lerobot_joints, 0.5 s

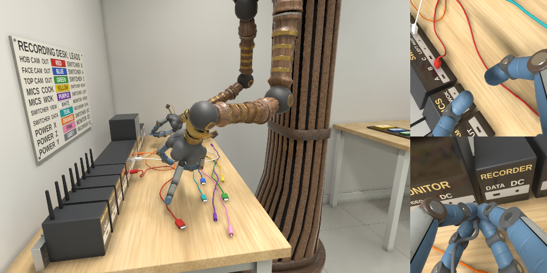R joints -65 -33 41 95 -52 -18 -131, 630 -323 93, 91 3 -40, -32 -54 -78, 7, tips 0 -15 178, 10 -1 181, 1 11 178, -17 0 179. L joints -6 0 43 96 43 -103 -42, 521 339 118, 27 -62 -73, -92 6 -40, 28, tips 0 24 163, 146 0 158, 0 -24 163, -146 0 158. Torso joints 599. Base. Camera 535 1170 436, -14 -96 -25, -99 15 -3
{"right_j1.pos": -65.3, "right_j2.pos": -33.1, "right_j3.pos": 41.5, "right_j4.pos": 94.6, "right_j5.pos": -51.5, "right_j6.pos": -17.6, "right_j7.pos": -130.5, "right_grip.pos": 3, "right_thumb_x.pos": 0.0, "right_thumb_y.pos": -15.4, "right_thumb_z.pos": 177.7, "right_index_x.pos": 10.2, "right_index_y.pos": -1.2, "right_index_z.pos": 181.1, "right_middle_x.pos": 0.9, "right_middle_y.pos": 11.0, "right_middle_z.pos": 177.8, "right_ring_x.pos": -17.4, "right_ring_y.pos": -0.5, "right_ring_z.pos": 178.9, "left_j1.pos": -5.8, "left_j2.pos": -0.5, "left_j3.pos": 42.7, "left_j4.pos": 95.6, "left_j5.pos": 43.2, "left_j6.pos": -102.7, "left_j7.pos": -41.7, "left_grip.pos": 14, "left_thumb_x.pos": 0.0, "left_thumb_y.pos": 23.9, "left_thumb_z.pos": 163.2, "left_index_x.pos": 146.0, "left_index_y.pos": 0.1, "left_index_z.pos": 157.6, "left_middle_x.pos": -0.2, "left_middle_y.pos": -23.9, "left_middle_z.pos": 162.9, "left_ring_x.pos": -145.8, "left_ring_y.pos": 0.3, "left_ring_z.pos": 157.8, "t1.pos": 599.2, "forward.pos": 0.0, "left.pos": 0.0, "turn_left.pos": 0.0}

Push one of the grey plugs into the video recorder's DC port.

{"right_j1.pos": -72.8, "right_j2.pos": -34.3, "right_j3.pos": 50.5, "right_j4.pos": 85.7, "right_j5.pos": -55.6, "right_j6.pos": -13.2, "right_j7.pos": -134.3, "right_grip.pos": 0, "right_thumb_x.pos": 0.0, "right_thumb_y.pos": -8.2, "right_thumb_z.pos": 174.1, "right_index_x.pos": -9.3, "right_index_y.pos": -0.2, "right_index_z.pos": 169.6, "right_middle_x.pos": -0.1, "right_middle_y.pos": -1.9, "right_middle_z.pos": 170.3, "right_ring_x.pos": -1.5, "right_ring_y.pos": -0.4, "right_ring_z.pos": 170.5, "left_j1.pos": -11.0, "left_j2.pos": -3.7, "left_j3.pos": 41.5, "left_j4.pos": 99.5, "left_j5.pos": 26.3, "left_j6.pos": -99.9, "left_j7.pos": -30.2, "left_grip.pos": 14, "left_thumb_x.pos": 0.0, "left_thumb_y.pos": 23.9, "left_thumb_z.pos": 163.3, "left_index_x.pos": 146.3, "left_index_y.pos": 0.1, "left_index_z.pos": 157.8, "left_middle_x.pos": -0.2, "left_middle_y.pos": -24.2, "left_middle_z.pos": 163.1, "left_ring_x.pos": -145.6, "left_ring_y.pos": 0.4, "left_ring_z.pos": 158.0, "t1.pos": 599.3, "forward.pos": 0.0, "left.pos": 0.0, "turn_left.pos": 0.0}
